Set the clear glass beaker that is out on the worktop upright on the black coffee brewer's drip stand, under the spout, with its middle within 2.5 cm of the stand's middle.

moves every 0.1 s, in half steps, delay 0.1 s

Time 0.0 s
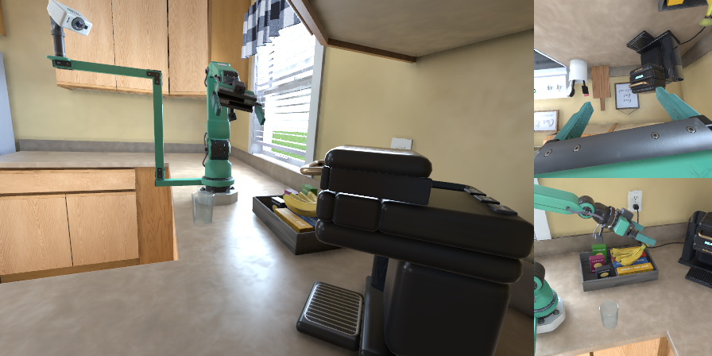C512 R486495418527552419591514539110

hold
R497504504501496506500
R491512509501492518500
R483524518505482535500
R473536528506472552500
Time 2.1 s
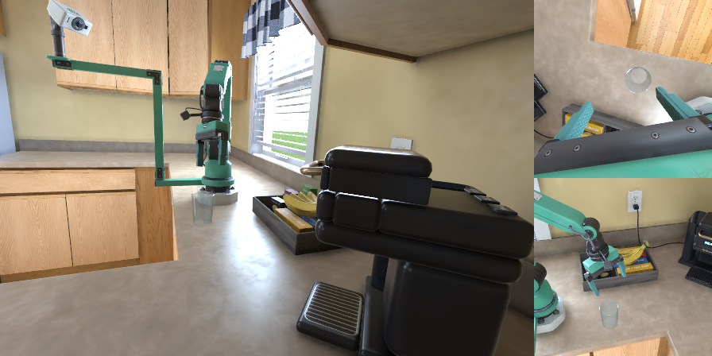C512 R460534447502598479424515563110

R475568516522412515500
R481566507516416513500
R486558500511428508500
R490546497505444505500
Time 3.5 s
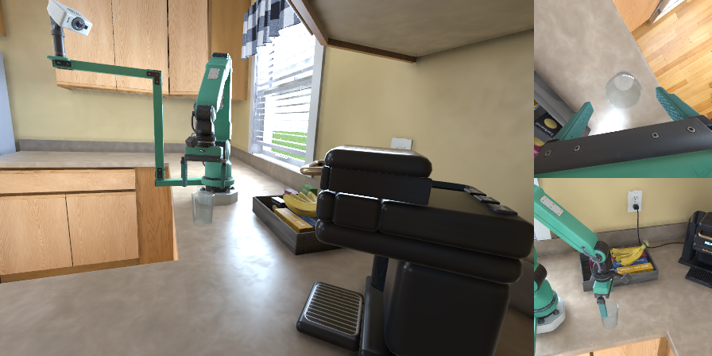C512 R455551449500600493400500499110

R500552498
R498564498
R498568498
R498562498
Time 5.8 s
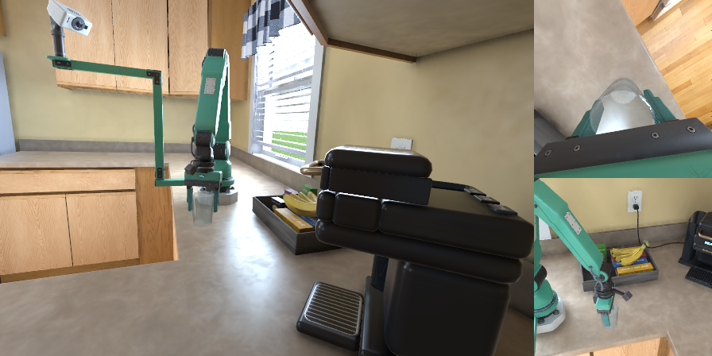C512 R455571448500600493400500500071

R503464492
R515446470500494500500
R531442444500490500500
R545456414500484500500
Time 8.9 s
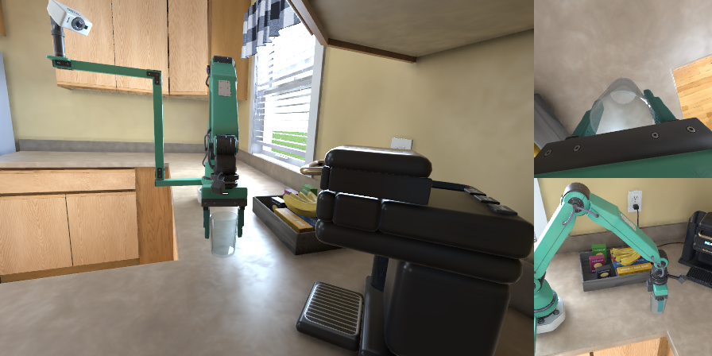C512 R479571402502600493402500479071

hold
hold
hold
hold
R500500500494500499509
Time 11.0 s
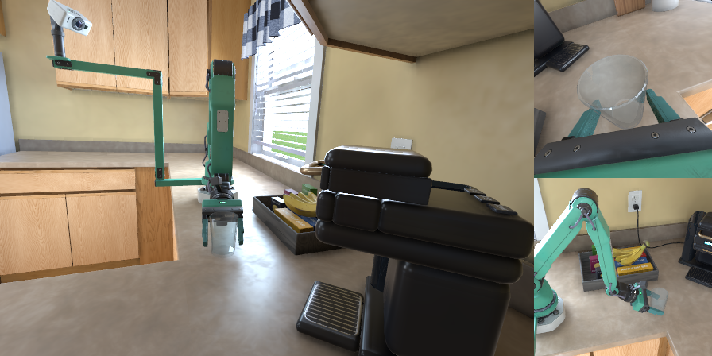C512 R480574398518551416402500479067

hold
hold
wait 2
R505486495
R512470486500498500500
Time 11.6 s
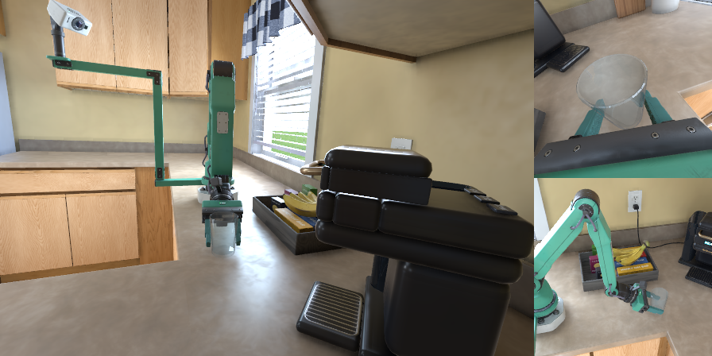C512 R480574398519550415402500479064

R530452464500496500500
R547444444500492500500
R564452425500490500500
R578466411500490500500
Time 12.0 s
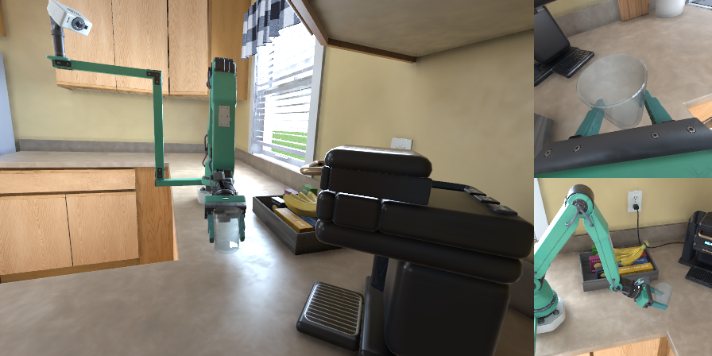C512 R484569394520550416403500476064

R589482404498488500500
R593492405498488500500
R594496415500488500500
R588498426500490500500
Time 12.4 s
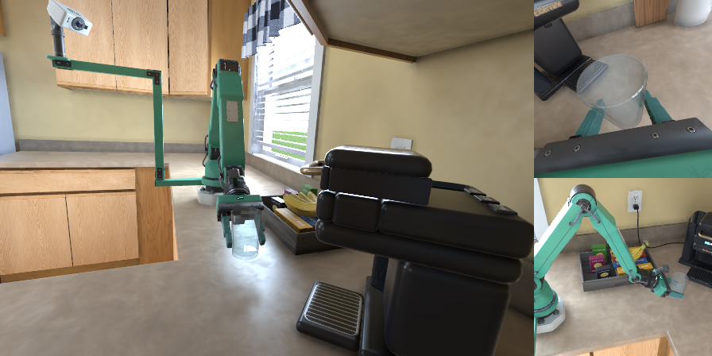C512 R497564378526550417405500470064

R573498444500492500500
R555498460500494500500
R532498477
hold
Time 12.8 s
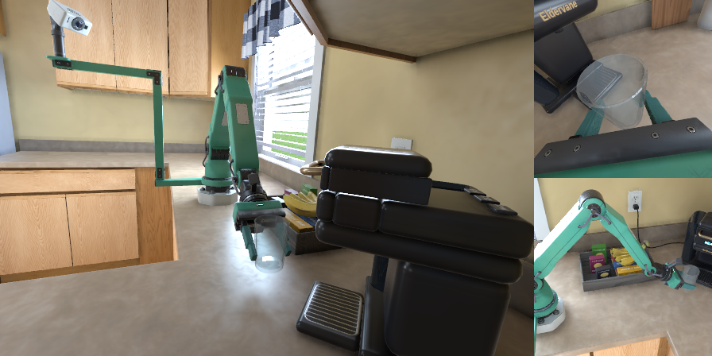C512 R510564367530550419406500465064

hold
R502500500498500500500
hold
hold
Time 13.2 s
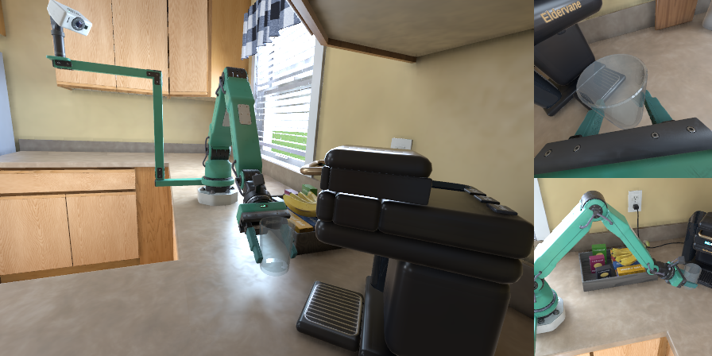C512 R512564366531550419407500464064

R500500500500500500500
R505500497
R514502490500498500500
R529504480500496500500
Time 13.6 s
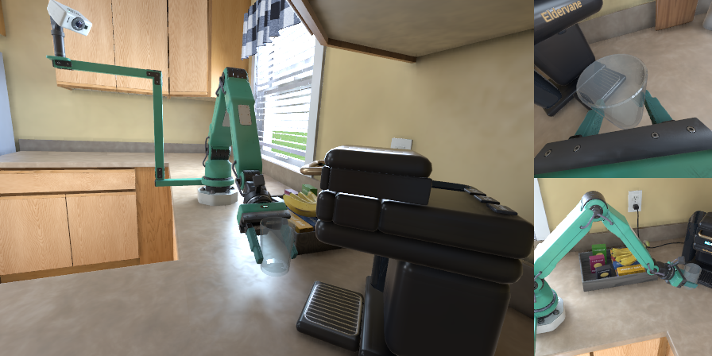C512 R512564365531550419407500464064

R545508468500494500500
R559510458500494500500
R570510450500492500500
R577510447500492500500
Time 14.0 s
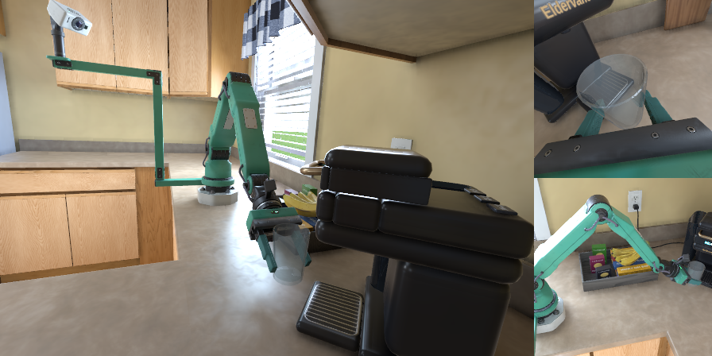C512 R520566360534550420408500461064

R579510445500492500500
R575510449500492500500
R567506456
R554504464498496500500
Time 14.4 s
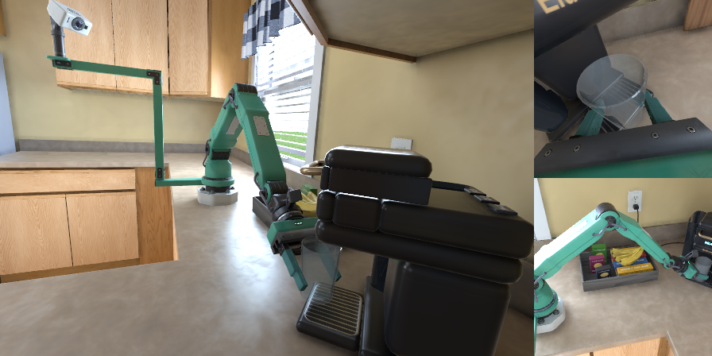C512 R533568351537551422410500457064

R538502473498496498500
R527506482
R516510490
R509510495
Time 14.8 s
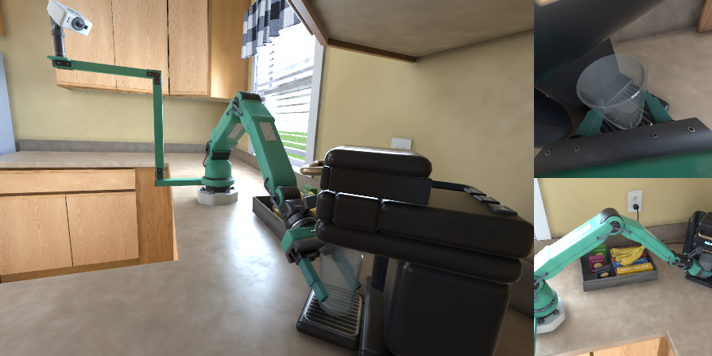C512 R539569346539550423411500455064

hold
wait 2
R500504500500500500533
hold
hold
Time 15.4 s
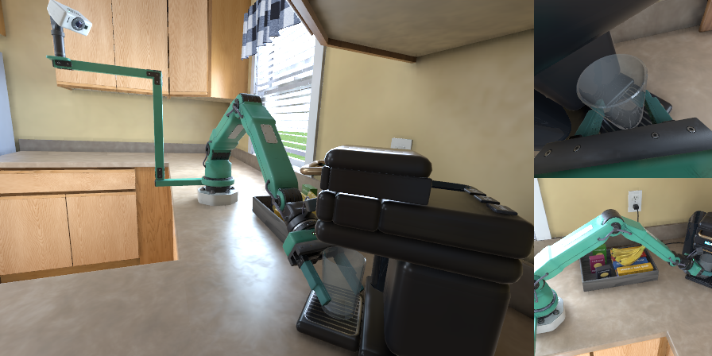C512 R540569345539550422411500455064

hold
hold
hold
R497500508502500500513
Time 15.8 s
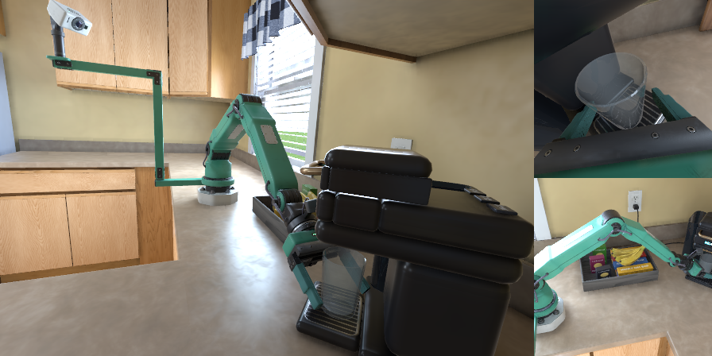C512 R540570345539550422411500455097

R488498523504500503500
R478496537506500503500
R470494548508500503500
R463488557509502505500
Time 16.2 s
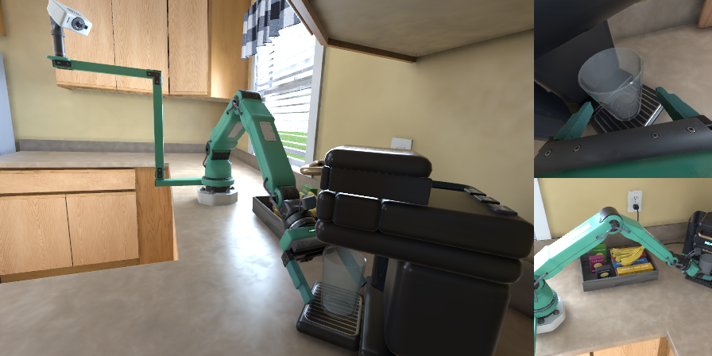C512 R538570349538552424411500455110

R455480568515502508500
R446466579519502509500
R436452585523504512500
R432442587525504512500
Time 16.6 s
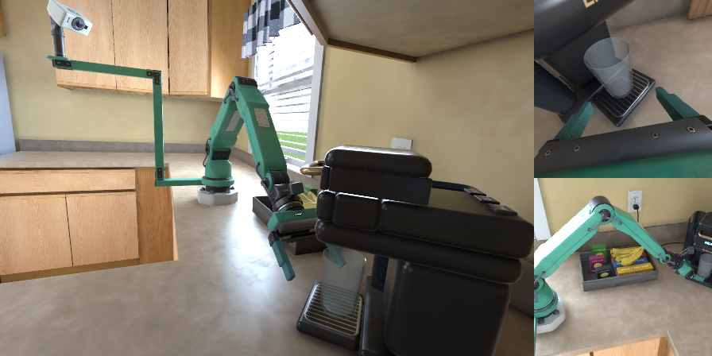C512 R530566361535560428410500456110

R433438581523504512500
R441444566519504509500
R454454550513504506500
R471470532
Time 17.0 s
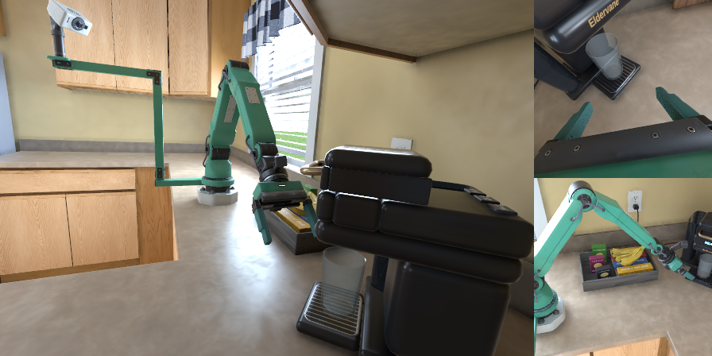C512 R520556374530570435409500458110

R485484516
R493494505
R498498502502500500500
hold
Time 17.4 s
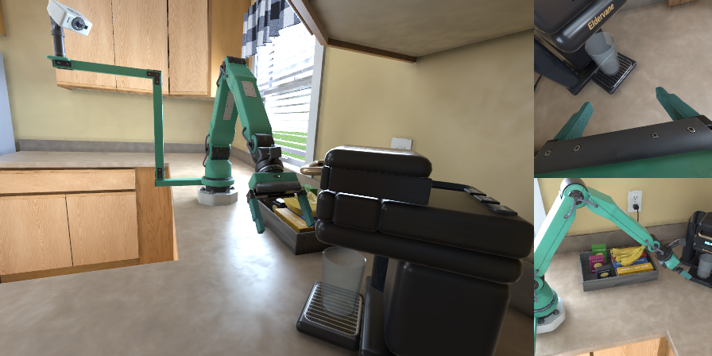C512 R517553377529571436409500459110

hold
hold
hold
hold
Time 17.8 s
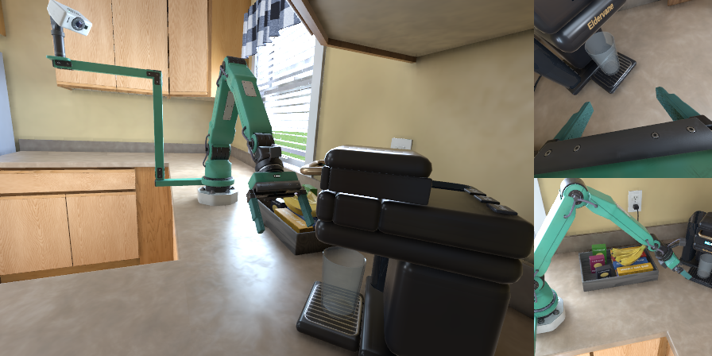C512 R517553377529572437409500459110

hold
hold
hold
hold
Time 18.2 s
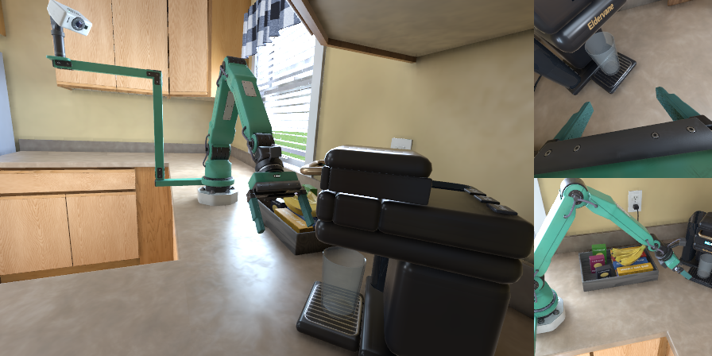C512 R517553377529572437409500459110

done
